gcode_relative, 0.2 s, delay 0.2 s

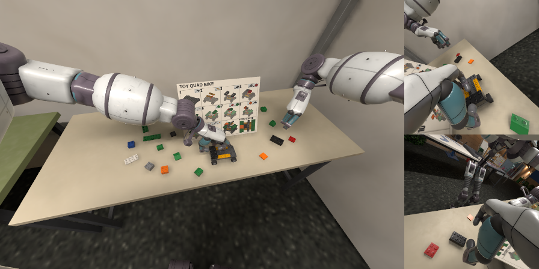R 724 -356 127, 0 -1 -100, -85 53 -1, 26, tips 24 26 133, 25 90 135, 9 55 93. L 573 -7 60, -2 0 -100, -28 96 0, 23, tips 24 -28 133, 26 -88 136, 9 -55 92. Base. Head 6 51. Camera 218 8 606, 63 7 -77, 11 -99 0

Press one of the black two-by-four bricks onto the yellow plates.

T2 G91 G1 X0.4 Y-1.2 Z0.3 A-0.9 B-0.6 C-0.5 S15.5
T2 M100 (thumb) 0.0 -3.0 0.0
T2 M100 (index) -0.2 3.0 0.0
